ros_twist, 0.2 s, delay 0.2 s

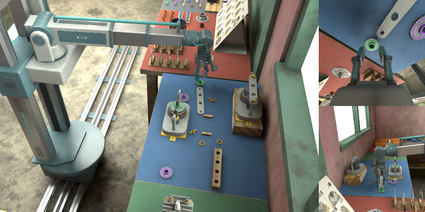R 783 105 50, 0 0 -100, -74 -67 0, 38. Camera 788 -1183 1134, -12 69 -72, 99 17 0

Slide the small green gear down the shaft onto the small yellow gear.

twist: {linear: {x: 0.001, y: 0.000, z: -0.030}, angular: {x: 0.00, y: 0.00, z: 0.00}}
gripper: {position: 0.038}
